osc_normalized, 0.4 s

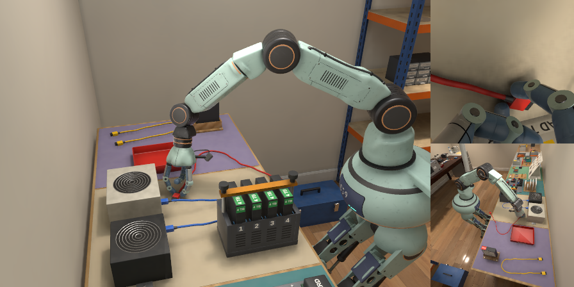R 598 -112 13, 16 26 -95, 49 82 31, 27, tips 0 28 102, 16 10 147, -15 8 146. Base. Camera 688 898 757, -18 -85 -49, -98 22 -2

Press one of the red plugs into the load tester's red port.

[-0.004, -0.002, 0.005, 0.000, 0.000, 0.000, 0.96, 0.000, 0.000, 0.000, -0.052, -0.042, -0.007, 0.075, -0.040, -0.002, 0.000, 0.000, 0.000]
